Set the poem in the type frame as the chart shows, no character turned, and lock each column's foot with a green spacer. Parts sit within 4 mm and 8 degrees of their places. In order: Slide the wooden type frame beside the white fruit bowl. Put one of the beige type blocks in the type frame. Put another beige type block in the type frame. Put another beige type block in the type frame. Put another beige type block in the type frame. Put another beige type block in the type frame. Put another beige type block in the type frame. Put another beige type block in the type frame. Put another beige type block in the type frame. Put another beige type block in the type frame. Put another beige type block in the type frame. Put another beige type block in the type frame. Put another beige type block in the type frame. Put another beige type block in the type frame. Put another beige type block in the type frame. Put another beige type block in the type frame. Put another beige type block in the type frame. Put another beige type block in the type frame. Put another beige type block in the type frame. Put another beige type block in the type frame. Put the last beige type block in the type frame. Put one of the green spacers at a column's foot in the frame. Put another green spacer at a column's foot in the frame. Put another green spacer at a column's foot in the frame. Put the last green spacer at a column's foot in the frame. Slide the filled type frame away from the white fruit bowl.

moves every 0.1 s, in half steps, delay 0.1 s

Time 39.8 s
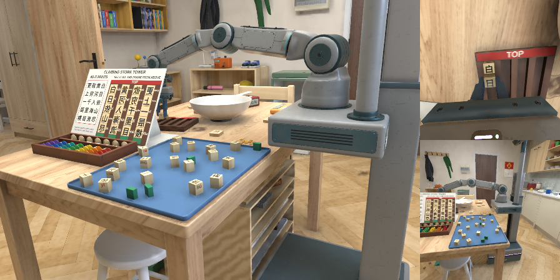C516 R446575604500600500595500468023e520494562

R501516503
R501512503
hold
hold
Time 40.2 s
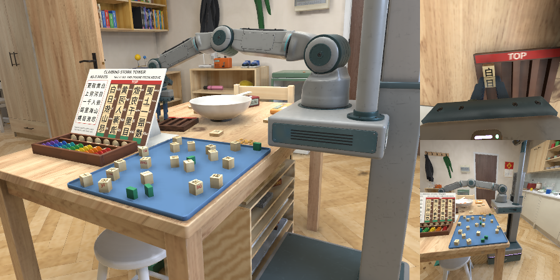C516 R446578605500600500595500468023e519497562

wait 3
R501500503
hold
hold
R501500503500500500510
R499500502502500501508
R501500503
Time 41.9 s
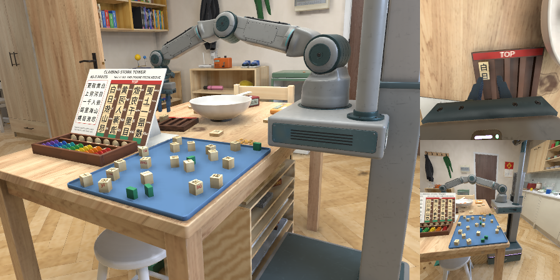C516 R450569602500600500595500469032e524482563

R594500421500496500500
R598500412498496499500
R594500404498496499500
R586500397499494497500
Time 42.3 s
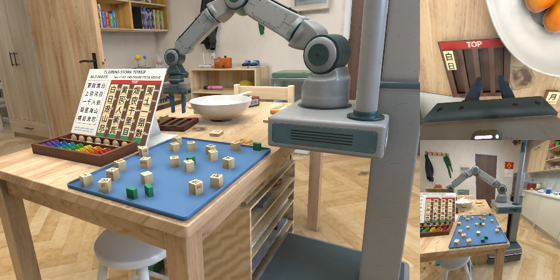C516 R469568587499600501596501471038e535458559

R576500389499494497500
R566502383498496499500
R553502377498496499500
R542500373499494497500
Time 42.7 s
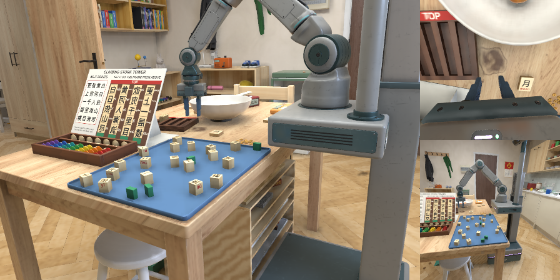C516 R487568562499600501597501475038e543441546

R526500369
R514500369498496499500
R502500367498494499500
R491500367
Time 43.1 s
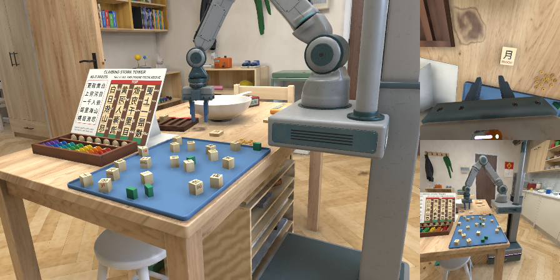C516 R492568538500600500597500478038e541437535

R479500369500496500500
R468500371500496500500
R461500373498494499500
R454502375498494499500
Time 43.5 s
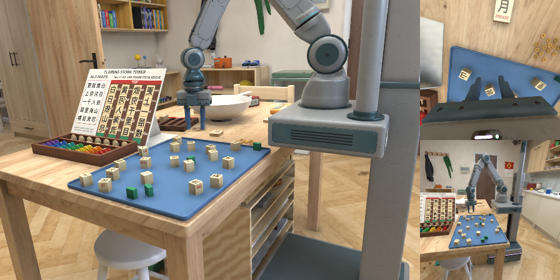C516 R488568511500600501598500481038e536436520

R449500377
R442500379499496502500
R436500383499494502500
R433500386e461540437
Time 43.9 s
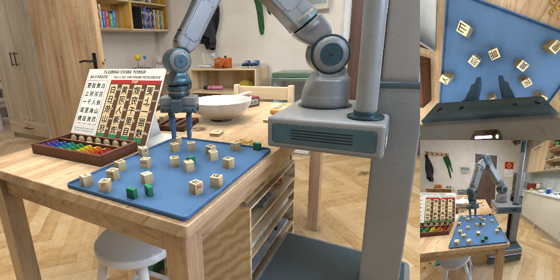C516 R478568485500600500599500484038e529441507

R429500389500496500500e461546437
R427500391500496500500e460554439
R424500394500494500500
R421500395
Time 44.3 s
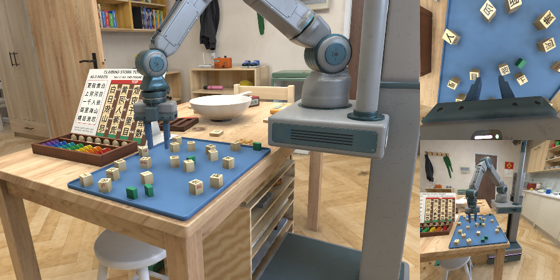C516 R462568459501600501599500488038e518454491

R419502396499496502500
R420506403499496502500
R427512414499496502500
R440514431499496502500
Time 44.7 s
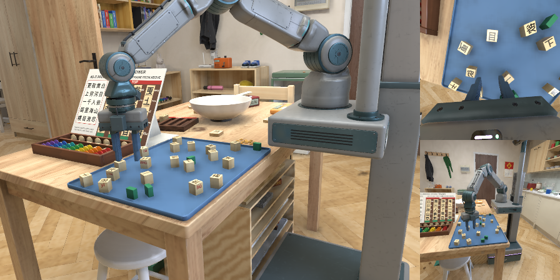C516 R447569440501600501600499491038e512468481

R454516449
R472512471
R487508489
hold
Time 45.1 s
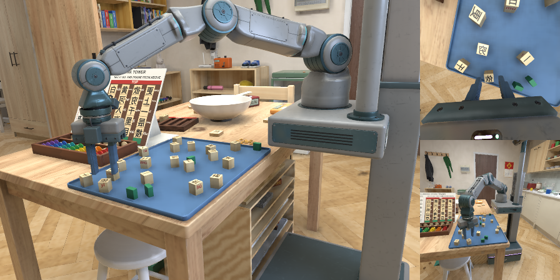C516 R438572428501600501600499493038e508485472

hold
hold
hold
R501516498
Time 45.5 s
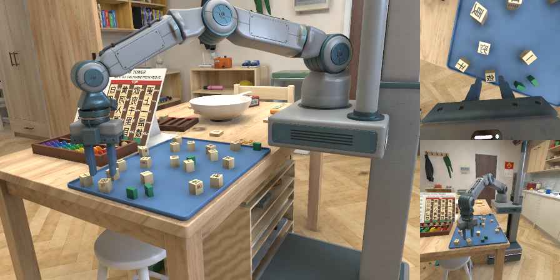C516 R437572428500600500600500493038e508485472

R501532496
R503538497
R501528498
R500516500
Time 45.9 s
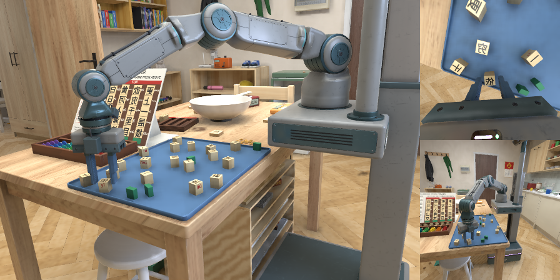C516 R437578428500600500600500493038e507488472

hold
hold
hold
hold
R502500501500500500478
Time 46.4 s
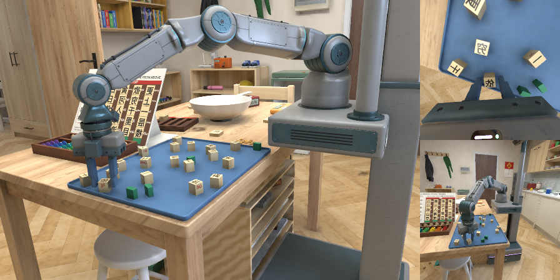C516 R437580428500600500600500493038e507490471

hold
hold
hold
R500496500
R500478500
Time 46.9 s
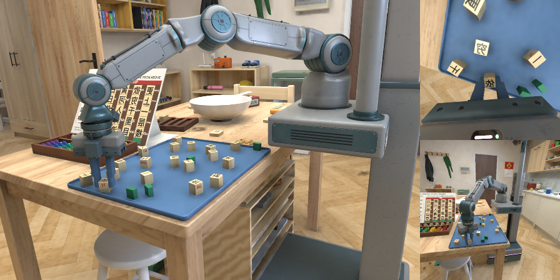C516 R437580428500600500600500493023e507489471

R500458500500500500490
R504446506
R512448513
R524456528500502500500
